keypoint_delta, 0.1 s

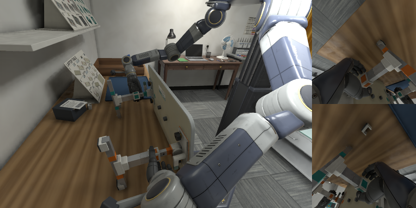R -98 365 709, 32 6 -94, 13 99 11, 48, tips 15 15 124, 21 78 125, 4 79 125, -12 79 122, -28 82 110. L 11 362 288, -14 11 98, -18 -98 8, 49, tips 15 -15 125, 21 -78 125, 4 -79 125, -13 -79 122, -28 -81 109. Base. Camera 1298, 3 51 86, 100 -5 0

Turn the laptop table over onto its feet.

R502502493500493500501502500t500500500m500500500r500500500l500500500 L499501507499496500501504500t500500500r500500500l500500500 B500500500
